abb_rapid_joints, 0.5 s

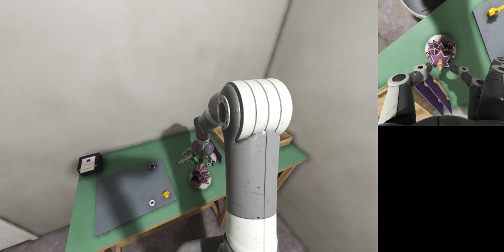R joints -2 20 -2 118 -12 49 -83, 524 1 168, 0 0 -100, 35 94 0, 40, tips 0 -33 176, 30 121 161, 0 31 178, -30 120 161. Torso joints 774. Base. Camera 26 144 854, 77 -11 -63, -15 -99 0
MoveAbsJ [-1.7,20.0,-1.8,117.8,-12.2,49.0,-83.1], vmax, fine, tool0;
g_MoveTo 40.5;
Set_thumb [0.0,-33.0,175.6];
Set_index [30.3,120.7,160.5];
Set_middle [0.0,30.8,177.6];
Set_ring [-30.3,120.3,160.8];
Set_torso [773.5];
Set_base [0.0,0.0,0.0];

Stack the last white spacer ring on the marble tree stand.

MoveAbsJ [-7.9,15.2,0.7,120.1,-14.2,52.2,-74.6], vmax, fine, tool0;
g_MoveTo 37.4;
Set_thumb [0.0,-30.9,175.1];
Set_index [30.3,124.0,157.6];
Set_middle [0.0,27.8,177.2];
Set_ring [-30.3,124.1,157.6];
Set_base [0.2,0.0,0.0];
